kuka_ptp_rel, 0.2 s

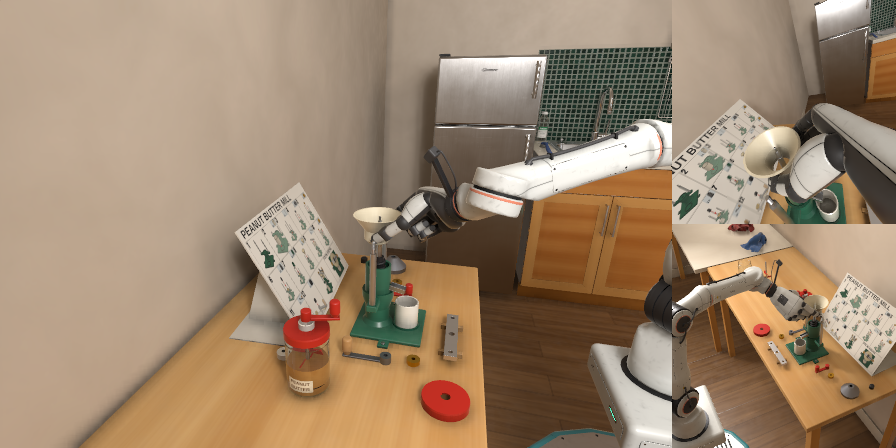R joints -28 5 99 -87 80 136, 700 93 239, 79 0 -61, 0 -100 1, 31, tips 21 31 177, 21 104 178, 9 64 90, -14 60 79, -31 59 72. Torso joints 305. Base. Camera 545 945 568, 28 -90 -34, -96 -29 -1

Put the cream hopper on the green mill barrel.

PTP_REL {A1 -0.05, A2 0.59, A3 2.12, A4 -0.54, A5 -1.41, A6 3.19}
GRIP(16.2)
